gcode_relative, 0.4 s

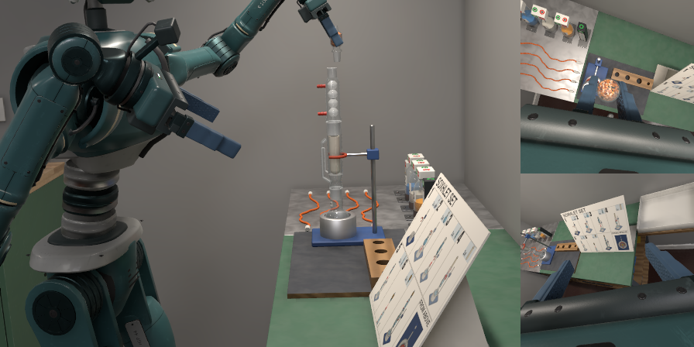R 339 -400 447, 70 48 -53, 40 -88 -27, 110. L 453 480 528, 47 7 -88, 15 -99 0, 29. Base. Camera 546 -1320 580, -16 97 -20, 99 15 -6

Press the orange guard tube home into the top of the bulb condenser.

T2 G91 G1 X-7.8 Y22.2 Z-1.3 A0.1 B0.2 C-0.1 S0.0
